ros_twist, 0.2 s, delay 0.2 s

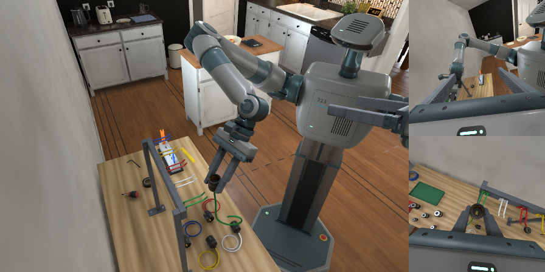R 662 -253 1332, 53 -20 -82, -34 -94 1, 39. L 479 23 1596, -36 -90 -26, -89 41 -20, 128. Camera 1119 -8 1948, -66 -40 -63, -50 87 -2

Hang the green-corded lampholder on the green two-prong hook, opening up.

right_twist: {linear: {x: 0.077, y: -0.058, z: -0.018}, angular: {x: 0.00, y: 0.00, z: 0.00}}
right_gripper: {position: 0.029}
left_twist: {linear: {x: 0.000, y: -0.003, z: 0.000}, angular: {x: 0.00, y: 0.00, z: 0.00}}
left_gripper: {position: 0.128}
